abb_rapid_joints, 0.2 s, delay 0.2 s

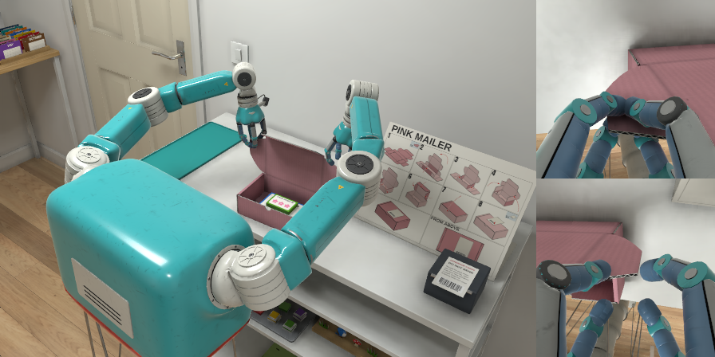R joints 102 28 -68 43 -78 99 -12, 591 -105 205, -4 17 -98, -63 -77 -11, 35, tips 0 -24 123, 24 0 123, 0 24 123, -24 0 123. L joints 87 45 -57 72 -84 99 8, 557 185 166, -1 -18 -98, 78 -61 10, 0, tips 0 7 122, 7 0 123, 0 -7 123, -8 0 122. Torso joints 383. Base. Camera -468 -719 968, 64 53 -56, 64 -77 1
T_ROB_R: MoveAbsJ [101.7,28.5,-67.9,43.5,-77.6,98.7,-12.3], vmax, fine, tool0;
T_ROB_R: g_MoveTo 34.8;
T_ROB_R: Set_thumb [0.0,-24.5,123.0];
T_ROB_R: Set_index [24.1,0.0,122.7];
T_ROB_R: Set_middle [0.0,23.8,123.1];
T_ROB_R: Set_ring [-24.2,0.0,122.9];
T_ROB_L: MoveAbsJ [86.8,45.3,-56.7,72.3,-84.3,98.7,7.7], vmax, fine, tool0;
T_ROB_L: g_MoveTo 0.5;
T_ROB_L: Set_thumb [0.0,6.5,122.0];
T_ROB_L: Set_index [7.1,0.0,122.7];
T_ROB_L: Set_middle [0.0,-7.3,123.0];
T_ROB_L: Set_ring [-7.6,0.0,122.3];
Set_torso [383.5];
Set_base [0.0,0.0,0.0];

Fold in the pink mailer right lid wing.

T_ROB_R: MoveAbsJ [98.4,30.4,-68.3,51.2,-79.3,93.6,-9.2], vmax, fine, tool0;
T_ROB_R: g_MoveTo 16.3;
T_ROB_R: Set_thumb [0.0,-17.9,120.7];
T_ROB_R: Set_index [15.5,0.0,119.7];
T_ROB_R: Set_middle [0.0,13.8,120.1];
T_ROB_R: Set_ring [-15.3,0.0,119.9];
T_ROB_L: MoveAbsJ [86.8,45.3,-56.6,72.3,-84.2,98.7,7.7], vmax, fine, tool0;
T_ROB_L: g_MoveTo 0.0;
T_ROB_L: Set_thumb [1.0,-8.2,112.6];
T_ROB_L: Set_index [-18.3,-2.0,103.7];
T_ROB_L: Set_middle [3.0,19.6,102.6];
T_ROB_L: Set_ring [16.4,-2.0,103.8];
